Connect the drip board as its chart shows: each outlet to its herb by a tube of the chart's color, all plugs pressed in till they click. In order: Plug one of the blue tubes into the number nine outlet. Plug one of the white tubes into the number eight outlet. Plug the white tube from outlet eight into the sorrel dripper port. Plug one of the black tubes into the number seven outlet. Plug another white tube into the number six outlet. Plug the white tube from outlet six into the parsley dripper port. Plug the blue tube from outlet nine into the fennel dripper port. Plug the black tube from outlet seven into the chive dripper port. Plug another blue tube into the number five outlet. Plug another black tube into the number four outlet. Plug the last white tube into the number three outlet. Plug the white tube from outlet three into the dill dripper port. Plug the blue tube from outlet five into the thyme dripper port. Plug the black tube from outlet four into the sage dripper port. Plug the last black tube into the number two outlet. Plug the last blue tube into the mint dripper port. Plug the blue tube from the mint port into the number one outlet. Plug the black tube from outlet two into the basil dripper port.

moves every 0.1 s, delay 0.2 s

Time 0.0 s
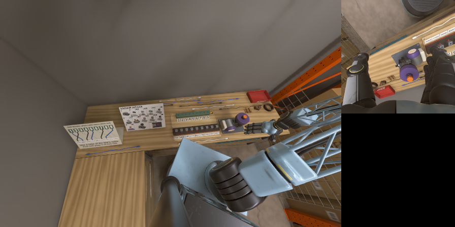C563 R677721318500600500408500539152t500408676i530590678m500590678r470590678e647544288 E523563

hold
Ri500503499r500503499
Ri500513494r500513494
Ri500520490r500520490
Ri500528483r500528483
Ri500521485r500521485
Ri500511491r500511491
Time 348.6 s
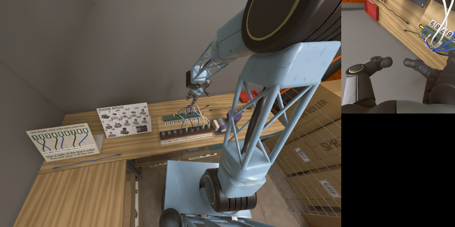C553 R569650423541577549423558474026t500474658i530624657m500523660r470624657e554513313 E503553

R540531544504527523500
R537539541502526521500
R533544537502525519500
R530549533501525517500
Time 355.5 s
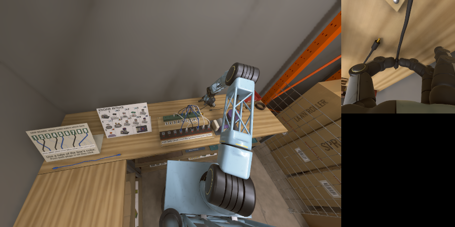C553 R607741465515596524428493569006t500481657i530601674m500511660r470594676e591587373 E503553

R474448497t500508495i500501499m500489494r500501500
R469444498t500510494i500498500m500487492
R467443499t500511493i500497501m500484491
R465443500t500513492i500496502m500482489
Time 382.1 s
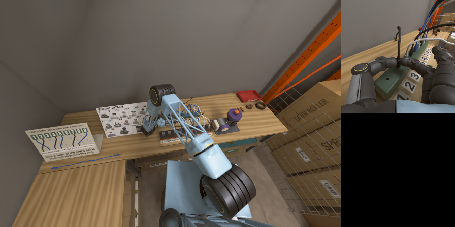C553 R501730419570513570571500430006t500485657i530594676m500514661r470595676e492612367 E503553

R500507500
R500508500
R500509500
R500508499
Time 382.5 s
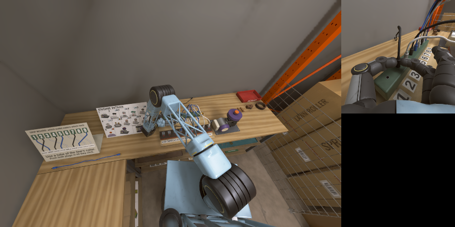C553 R500731419570512570571500430006t500485657i530594676m500514661r470595676e491613367 E503553

R500504499
R500502500
R500501500
R500500499
hold
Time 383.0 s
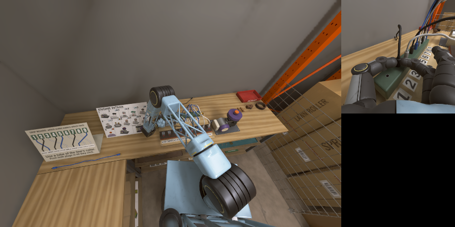C553 R501733419570512570571500430006t500485657i530594676m500514661r470595676e491615367 E503553

hold
R500503500
R500504500
R500505500
R500506500
R500505499
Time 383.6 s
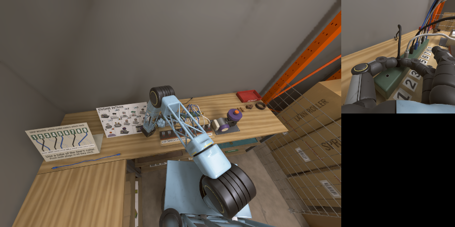C553 R501733419570512570571500430006t500485657i530594676m500514661r470595676e491615367 E503553

R500504499t500515491m500474482
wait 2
R501502500t500508496m500486492
R501500500t500500499m500499500
Rt500499500m500501500
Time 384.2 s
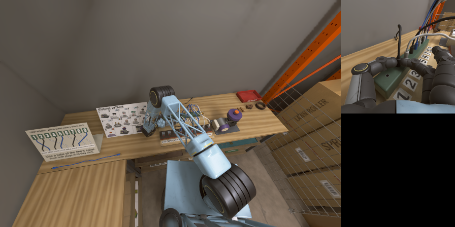C553 R501733419570512571571500430006t500485658i530594676m500514661r470595676e491615367 E503553

hold
Rt500499500m500502500
R499499499t500498500i500502499r500502499
R491495493t500494500i500504498m500505500r500504498
R483489487t500491500i500516491m500507499r500516491
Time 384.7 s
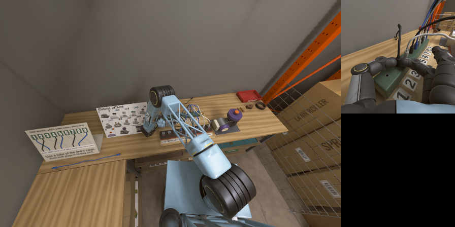C553 R501733418570513570571500430008t500484658i530594676m500516661r470595676e492614367 E503553

R481473487t500493500i500520489r500520489
R484456491498500500500i500516490m500503499r500519488
R489445494493500497500i500514490r500514490
R493441495488500495500i500510493r500505495
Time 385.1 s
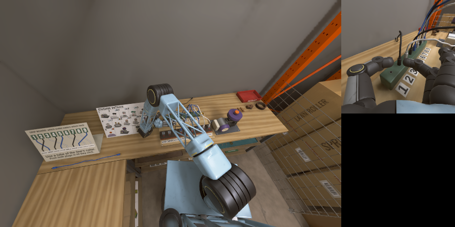C553 R494724414570513571571499430022t500477658i530611667m500522660r470613667e489610365 E503553

R489440491483499493500i500508494r500505496
R482442484480498491500i500504497r500505496
R471450476477496490500
R461461469475495490500i500503498r500505496
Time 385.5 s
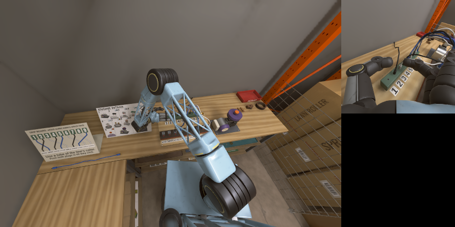C553 R489699410569522569572479434024t500475657i530623658m500522660r470619662e494584360 E503553

R455474463474494490500i500501499
R452485460472493489500
R450492459470491489500i500501499e491497492
R449497459469489490500
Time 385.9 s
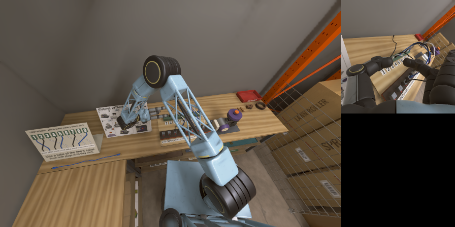C553 R472684396568536564571446455024t500475658i530624658m500522660r470624658e495566352 E503553

R451499460469487491500
R451500460470485491500
R451500460470484492500
R451500460470483493500
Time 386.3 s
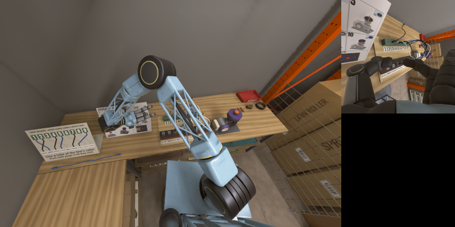C553 R450683378564554555565424498024t500475658i530623658m500522660r470625657e491566348 E503553

R452500460471481494500
R452501460471480495500
R451501460472479496500
R451502460473478497500
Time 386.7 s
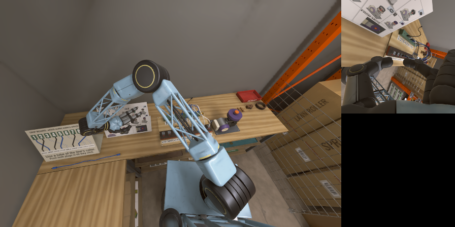C553 R429683360557569545550428548024t500475658i530623658m500522660r470625657e485570346 E503553

R451507459475478498500
R452514460476478499500
R455526463478478500500
R461537468480479501500
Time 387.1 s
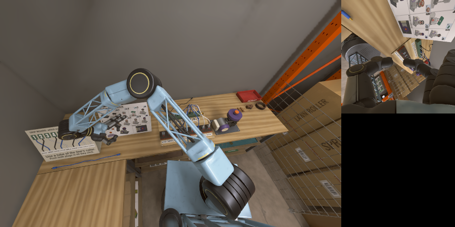C553 R407684342548581532524452584024t500475658i530623658m500522660r470625657e478578345 E503553

R469549474482480502500
R478558482484481502500
R487561489486484503500
R493561494489486503500
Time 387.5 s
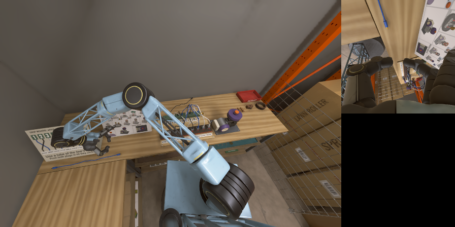C553 R392702329540589521495479598024t500475658i530623658m500522660r470625657e468594344 E503553

R497554497493491503500
R499546499496496502500
R500535500
R501525500
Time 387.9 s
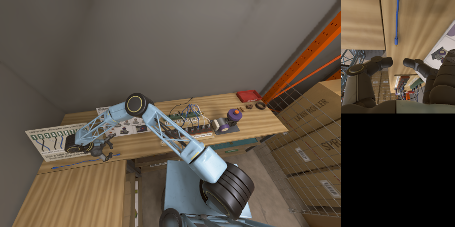C553 R388726326535593515478493597024t500475658i530623658m500522660r470625657e466611345 E503553

R501514500
hold
R501501501
hold
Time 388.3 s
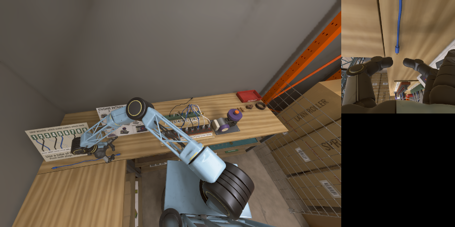C553 R389735326534593514478494597024t500475658i530623658m500522660r470625657e464619345 E503553

R500500500
hold
R500501500
R502511501
R505523501500500501500
R505529501
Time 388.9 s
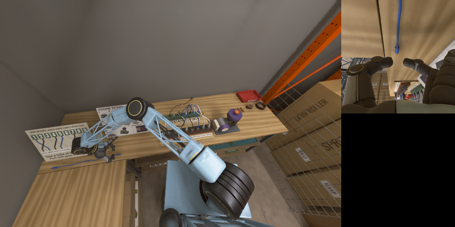C553 R388735326534593514478493597024t500475658i530623658m500522660r470625657e464619345 E503553

R503528501501501501500
R502524501
R501517500
R500509500
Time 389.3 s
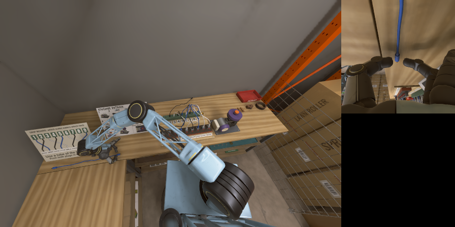C553 R390746327534593514479493597024t500475658i530623658m500522660r470625657e464625345 E503553

hold
Rt500499503
R500505501
Rt500498503m500499500
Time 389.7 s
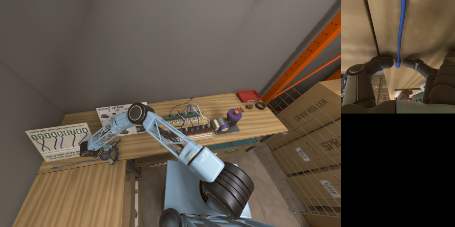C553 R390750327533593514478493597022t500477655i530623658m500522660r470625657e463628345 E503553

Rt500502503m500496500
Rm500495500
Rm500495500
Rt500502502m500495500
R500505502t500502502m500495500
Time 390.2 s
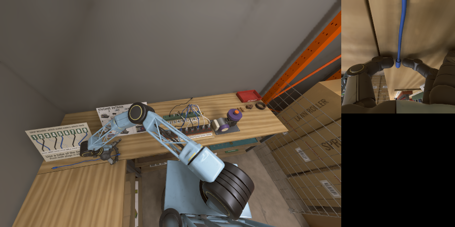C553 R390750327533593514478493597018t500478656i530623658m500519660r470625657e463628346 E503553

Rm500495500
Rt500502502m500495500
Rt500503502m500500501
Rt500502500i500500499m500494497r500498502
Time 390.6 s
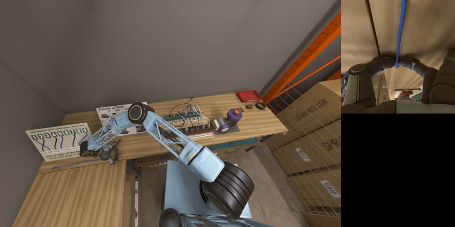C553 R390750327533593514478493597010t500480656i530623658m500514660r470625657e463628345 E503553

Rt500508496i500497503m500485490r500494505
Rt500513493i500494505m500476483r500493506
Ri500491507m500477485r500492506
Rt500514494m500476485r500492506
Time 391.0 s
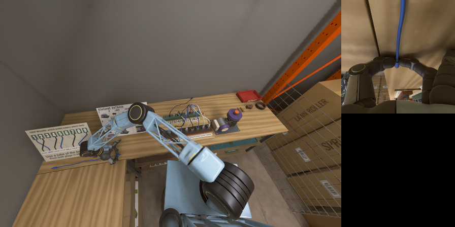C553 R390750327533593514479493597007t500481655i530622660m500512659r470623659e463628345 E503553

Rr500492506
Ri500492506m500476484r500492505
Rr500492505
R501505500499500499500i500492506r500492505
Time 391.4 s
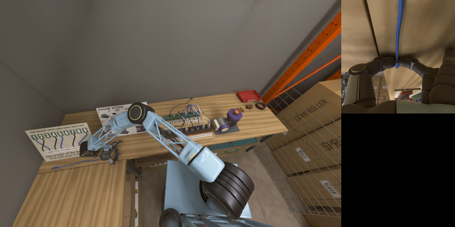C553 R390750327532593515479492597007t500481656i530619662m500511660r470613666e463627345 E503553

Rr500492505
hold
hold
hold
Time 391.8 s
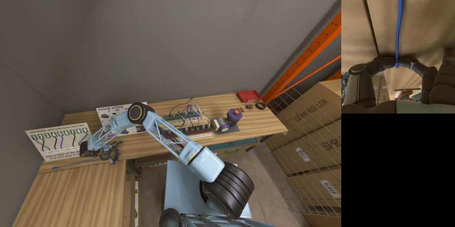C553 R390750327532593515479492597006t500481656i530618662m500511660r470603673e463627345 E503553

hold
R501503500
R501499500
R501494499
R501489498t500514492i500492506r500499500
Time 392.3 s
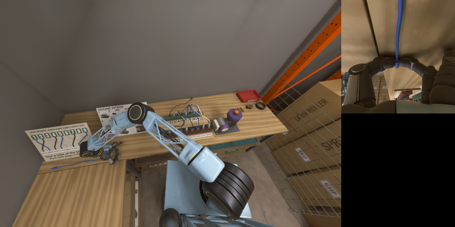C553 R390750327532593515479492597006t500482656i530618663m500511660r470600675e463627345 E503553

R501483499i500492505
R501478500t500512494i500492505m500479486r500498501
R501483501t500508496i500493505m500484490r500495502
R501493500t500505497i500492504m500489493
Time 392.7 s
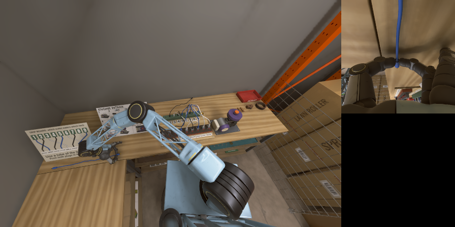C553 R390746326533593514479493597006t500482656i530610669m500511660r470599675e464624346 E503553

Ri500496502r500497501
Ri500499500r500498501
Ri500498501r500499500
R500499500
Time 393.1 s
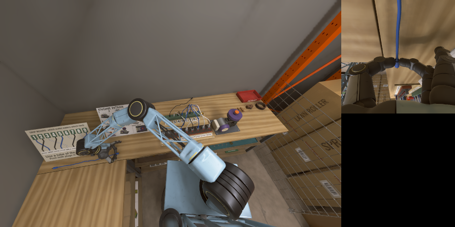C553 R390741327533593514479493597006t500482656i530600674m500511660r470594677e465621346 E503553

R503489499e504495504
R508475498
R520467495501500499500
R532467491503499498500t500507497m500488493r500501500
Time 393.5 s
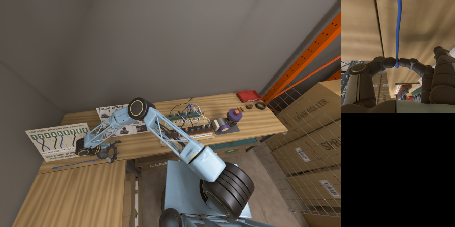C553 R391738326533593514479493597006t500481656i530599675m500511660r470593677e466621347 E503553

R541471489507498495500t500508496m500486491
R545475488511498492500t500510495m500483489
R546479487516501491500t500511494m500481488
R546480487521504491500t500513493m500478486
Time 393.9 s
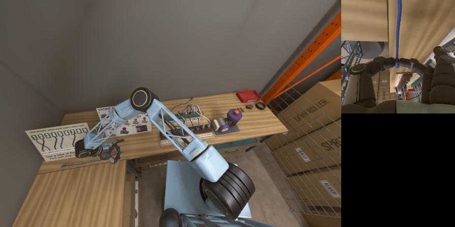C553 R405725323536590522476486596006t500481656i530598675m500511660r470594677e472607351 E503553

R545483490525509493500t500514492m500476484
R541486492528512497500
R537489494530514500500t500516491m500474483
R535490494530515503500e480496474
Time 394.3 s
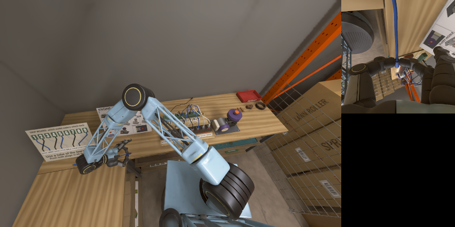C553 R425716319547575546482457589006t500482657i530598675m500511660r470594677e468595344 E503553

R533492495531515507500
R532494498531514510500
R531495499531513512500
R531497500530512513500
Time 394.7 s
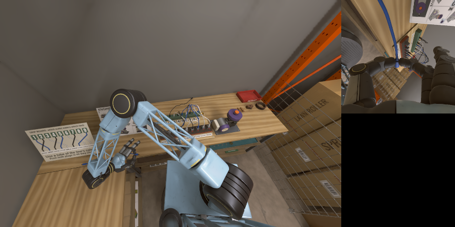C553 R441712317554555564505422562006t500482657i530598675m500511661r470594677e460591332 E503553

R531498502530511515500e481495467
R530498504529510517500e482493464
R529498506529509519500e486497473
R530500510528509521500
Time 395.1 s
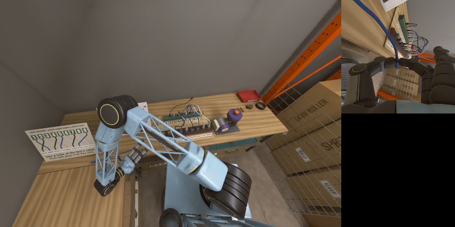C553 R454710318556536575532407520006t500482657i530598675m500511661r470594677e453589321 E503553

R531500514527508523500
R530500516527507525500
R530500520526507527500
R531500525523507529500
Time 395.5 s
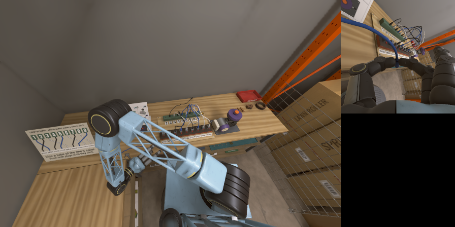C553 R467709323556522580561424478006t500482657i530598675m500511661r470594677e449589313 E503553

R532501531521507530500
R532501535520507529500
R531502540518506525500
R530504543514505520500
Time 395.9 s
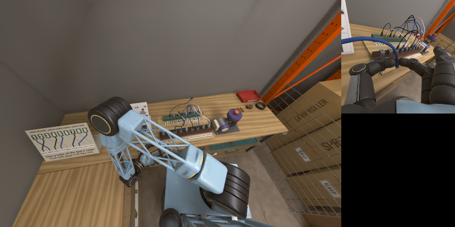C553 R481710335556518581581469451006t500482657i530598675m500511661r470594677e449587313 E503553

R528508544508503512500e515502527
R525512545503501505500
R520516543
R516517540
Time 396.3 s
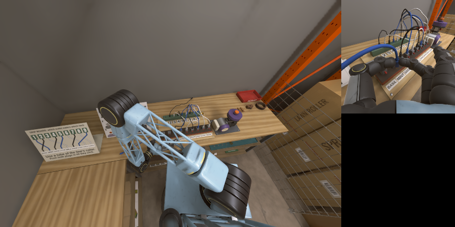C553 R493712354556518581582499443006t500482657i530598675m500511661r470594677e455586322 E503553

R513516533
R510512525
R505507514
R501503505
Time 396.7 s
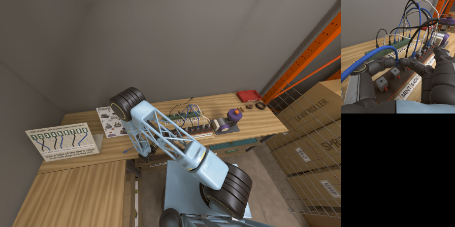C553 R500719370557517580582500442006t500482657i530598675m500511661r470594677e459591332 E503553

R500501501m500475482
Rt500513493i500498500m500480487r500498500
Rt500510495i500497501m500485491r500496501
Rt500508496i500497501m500488493r500498501
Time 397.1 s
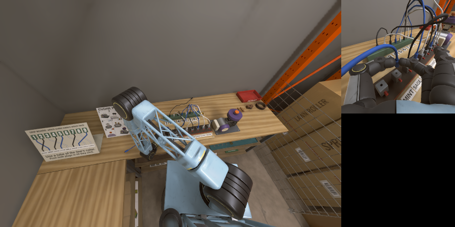C553 R501720373556518581582500443006t500482657i530598675m500511661r470594677e460593334 E503553

Ri500497501r500501500
hold
hold
Ri500501500r500502499
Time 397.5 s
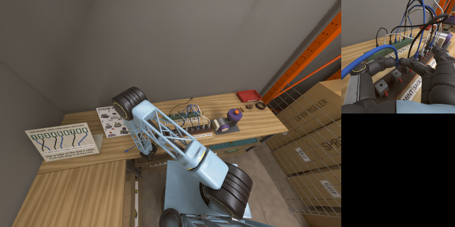C553 R501720373556518581582500443006t500482657i530594677m500511661r470592677e460593334 E503553

hold
R500501500498500503500
R500504499495500507500
R501505499493501508500t500509495m500487492
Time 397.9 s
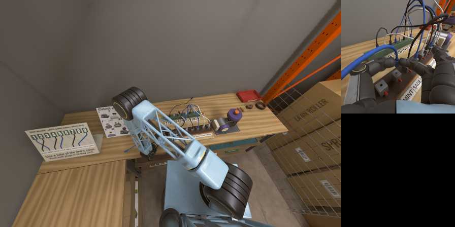C553 R501720373556519581582500443006t500482657i530595677m500511661r470594677e460593334 E503553

R500505499492501508500m500486492
R500505500494500506500t500511494m500483490
R500505501t500513493m500481488
R501505500t500511494i500499500m500483490r500499500
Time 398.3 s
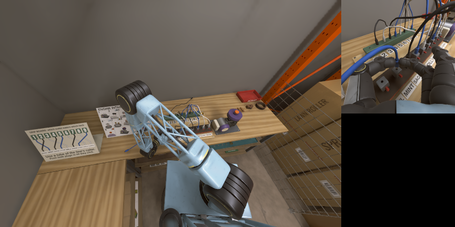C553 R501723372554532578581503442006t500482657i530595677m500511661r470594676e465587337 E503553

R501504500t500508496i500498500m500488493r500498501
R501503501i500499500r500499500
R501503501t500508495r500501500
Ri500501500
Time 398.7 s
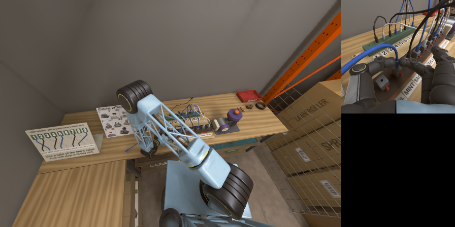C553 R501725373553534577582504442006t500482658i530593677m500511661r470593677e466587338 E503553

R500501500m500487492
Rt500510494i500501500m500485490
Rt500512493m500482489
Rt500514492m500479486
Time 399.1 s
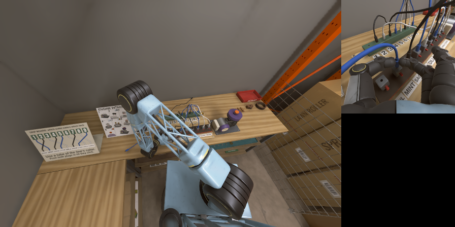C553 R501726373553534577582504442006t500482658i530594677m500511661r470594677e466588338 E503553

Rt500515490m500477484
Rt500516490m500476483
Rt500517489m500475482
hold
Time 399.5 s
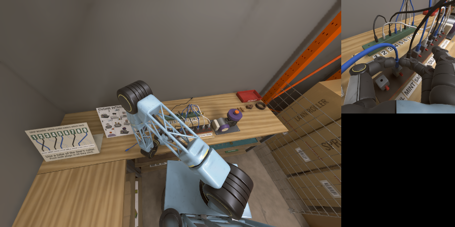C553 R501726373553534577582504442006t500482657i530594677m500511661r470594677e466588338 E503553

hold
hold
hold
R500502500
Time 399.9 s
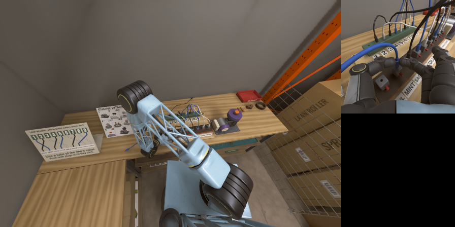C553 R501726373553534577582504442006t500482657i530594677m500511661r470594677e466588338 E503553

R500505500
R500507500
R500507500
R500508499
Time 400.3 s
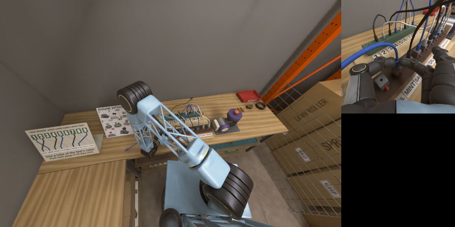C553 R501727373553534577581504442006t500482657i530594677m500511661r470594677e466588339 E503553

R500509499
hold
Rt500516491m500474481
R500503500
